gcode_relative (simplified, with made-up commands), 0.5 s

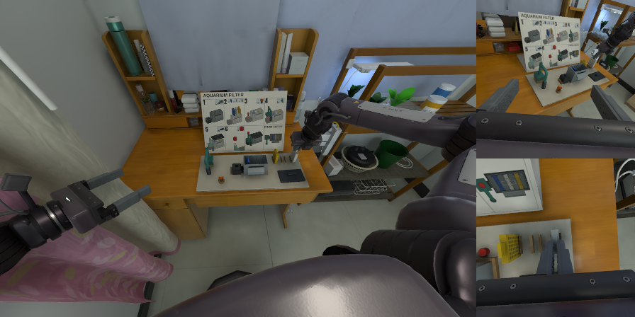R 537 -462 100, 35 -11 -93, -29 -96 0, 5. L 422 151 290, 58 -76 -30, -76 -63 14, 110. Base. Camera 129 -27 619, 63 -22 -74, -33 -94 0

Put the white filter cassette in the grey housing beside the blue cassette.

T1 G91 G1 X0.6 Y60.1 Z64.5 A0.0 B0.0 C0.0 S6.3
T2 G91 G1 X0.0 Y-0.4 Z0.0
